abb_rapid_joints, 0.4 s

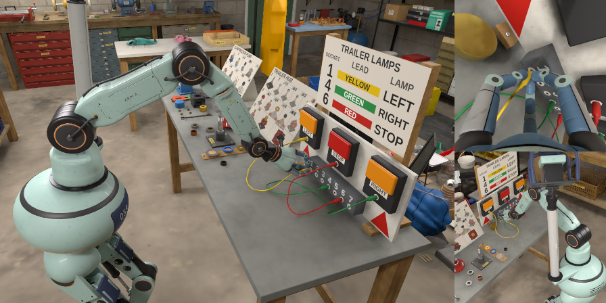R joints -14 51 93 -9 -28 64, 701 199 881, 79 28 -55, 55 -73 42, 9, tips 0 -14 146, 9 5 145, -12 7 146. Torso joints 288. Base. Camera 430 -835 1545, -2 87 -50, 100 2 1
MoveAbsJ [-13.5,51.3,92.6,-9.3,-27.7,63.6], vmax, fine, tool0;
g_MoveTo 8.9;
Set_thumb [0.0,-13.6,146.2];
Set_index [8.6,5.1,144.5];
Set_middle [-12.1,6.8,146.4];
Set_torso [288.3];
Set_base [0.0,0.0,0.0];

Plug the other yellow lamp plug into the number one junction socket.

MoveAbsJ [-13.2,53.7,95.0,-8.0,-40.1,62.0], vmax, fine, tool0;
g_MoveTo 15.8;
Set_thumb [0.0,-18.1,146.3];
Set_index [12.6,7.1,144.5];
Set_middle [-16.3,9.4,146.9];
